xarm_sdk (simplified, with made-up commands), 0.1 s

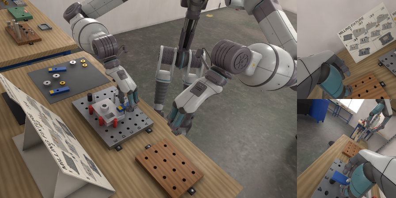R 434 -282 80, 1 4 -100, 73 68 4, 34, tips 21 31 153, 34 86 154, 9 85 154. L 666 -85 226, 0 0 -100, -71 71 0, 28, tips 22 -34 153, 34 -82 155, 9 -82 154. Camera 1188 -231 755, -76 4 -64, -4 99 12
right.set_servo_cartesian([434.3, -281.8, 80.2, 177.9, -1.0, 132.8])
right.set_gripper_position(240)
right.move_thumb(20.8, 31.4, 153.1)
right.move_index(34.3, 85.5, 154.1)
right.move_middle(9.3, 85.4, 154.2)
left.set_servo_cartesian([666.0, -85.2, 226.2, -179.9, 0.0, -135.1])
left.set_gripper_position(197)
left.move_thumb(21.6, -34.0, 152.9)
left.move_index(34.2, -82.0, 154.8)
left.move_middle(8.7, -82.1, 154.1)

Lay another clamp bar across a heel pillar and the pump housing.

right.set_servo_cartesian([433.6, -285.8, 105.2, 177.9, -1.0, 132.8])
right.set_gripper_position(262)
right.move_thumb(21.6, 29.4, 153.2)
right.move_index(33.3, 86.6, 154.1)
right.move_middle(9.3, 86.5, 154.2)
left.set_servo_cartesian([666.0, -85.4, 226.5, -179.9, 0.0, -135.1])
left.move_thumb(21.7, -34.1, 152.9)
left.move_index(34.2, -81.9, 154.9)
left.move_middle(8.7, -82.0, 154.2)
